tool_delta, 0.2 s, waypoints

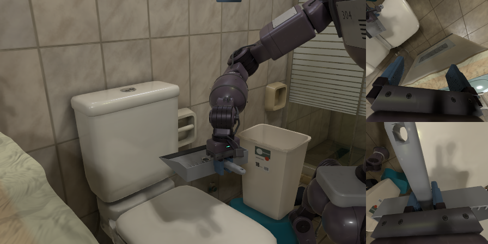R 118 465 854, 2 100 -2, -88 0 -48, 22. L 70 -31 451, -3 100 0, -6 0 -100, 94. Camera 1105, -1 33 94, 100 2 0

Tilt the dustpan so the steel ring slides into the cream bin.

R498484495500499500478 L500500500
